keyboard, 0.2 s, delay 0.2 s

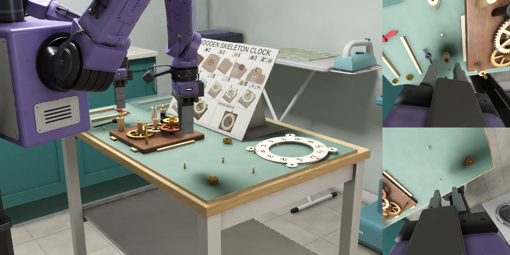R -22 369 1186, 0 100 0, 22 0 -98, 30. L -249 408 1598, -1 100 0, 24 0 -97, 41. Base. Camera 501, -1 30 95, 100 2 0

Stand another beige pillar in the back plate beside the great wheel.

L> f9 s1
